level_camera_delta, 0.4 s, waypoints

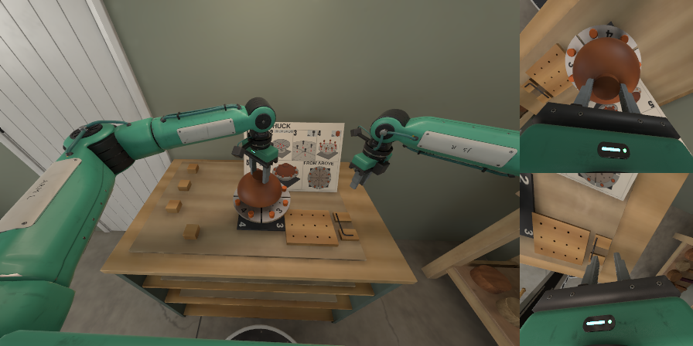R 330 414 413, -1 100 1, 89 0 45, 29. L -2 392 431, -1 100 0, -69 0 73, 49. Base. Camera 602, 0 66 75, 100 0 0

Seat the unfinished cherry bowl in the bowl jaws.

R499500500 L508505496500500500490 B500500500
